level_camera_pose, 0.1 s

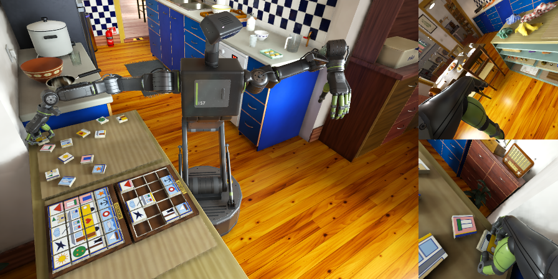R -774 803 946, 1 100 0, -67 1 -74, 26, tips 17 19 107, 16 76 108, 7 44 67, -10 40 60, -21 39 54. L 486 502 852, 0 100 0, -10 0 100, 96, tips 15 12 123, 21 -106 124, 4 -106 125, -13 -107 122, -28 -104 102. Base. Camera 813, 3 62 78, 100 -4 0
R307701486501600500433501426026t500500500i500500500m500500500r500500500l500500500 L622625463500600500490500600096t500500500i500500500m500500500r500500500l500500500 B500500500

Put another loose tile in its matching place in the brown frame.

R307699486501600500433501426011t500512496i502488496m500500498r500500498l500500499
